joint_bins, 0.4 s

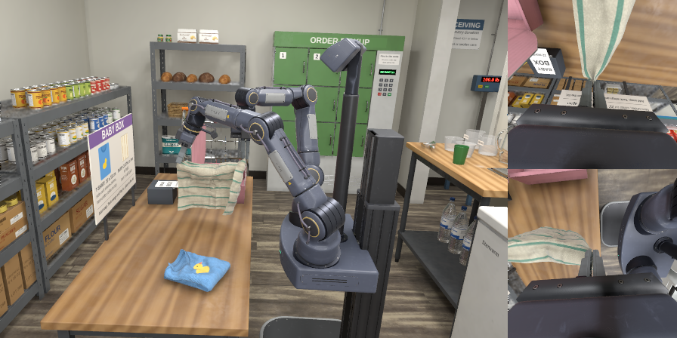R joints 3 7 44 96 -19 93 -49, 327 -105 275, 0 0 -100, -100 -4 0, 3. L joints -44 52 -9 45 -22 79 41, 579 -95 250, 37 0 -93, -3 100 -1, 3. Torso joints 417. Base. Camera 251 1308 666, 3 -95 -30, -100 -4 4

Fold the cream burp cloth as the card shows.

126 129 129 118 128 138 128 13 126 128 127 119 126 133 126 13 128 128 128 128
